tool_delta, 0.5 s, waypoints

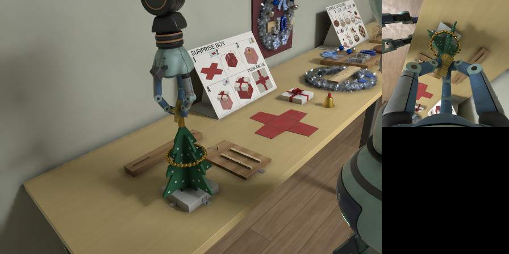R -57 280 639, 1 100 -4, -69 3 72, 7, tips 0 -15 147, 6 7 143, -6 7 143. Base. Camera 1309, -5 46 89, 100 10 0

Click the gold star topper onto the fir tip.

R500501520500500501493t500518490i490489492m512490491
